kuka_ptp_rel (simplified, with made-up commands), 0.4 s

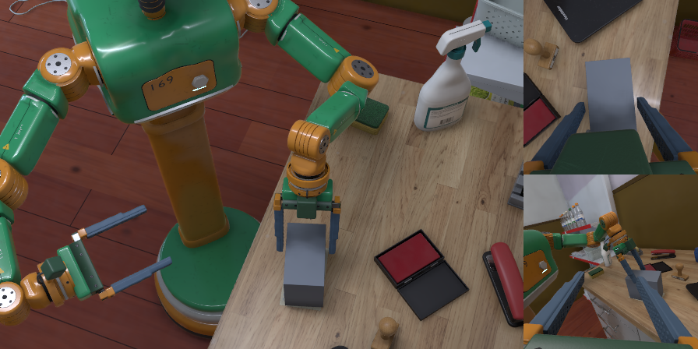R joints 77 51 -77 50 -15 99 -73, 397 -145 245, -12 99 -10, 93 8 -35, 80. L joints 68 32 -56 97 64 -95 26, 450 98 106, 29 -16 -94, -47 -88 1, 80. Torso joints 864. Camera 930 -128 1191, -51 17 -85, 40 92 -6

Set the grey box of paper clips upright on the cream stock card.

R: PTP_REL {A1 0.09, A2 -0.18, A3 -0.01, A4 -0.32, A5 -0.02, A6 0.15, A7 0.04}
L: PTP_REL {A1 7.69, A2 4.88, A3 1.48, A4 7.20, A5 9.92, A6 -6.26, A7 5.12}
